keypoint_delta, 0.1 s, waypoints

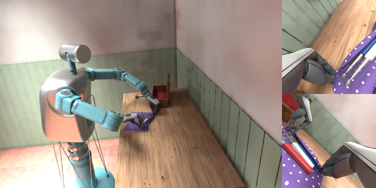R -69 758 1250, 56 83 3, 83 -56 3, 0, tips 14 39 125, 21 50 125, 4 48 126. L 40 772 1445, 3 100 0, -87 2 49, 0, tips 15 -38 125, 22 -50 126, 5 -48 124. Base. Camera 796, -4 39 92, 100 9 0

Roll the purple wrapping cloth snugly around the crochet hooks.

R500500500t501514495i499492497m500495497 L490489504506501501507500502t501484494i498511496m500503498 B500500500
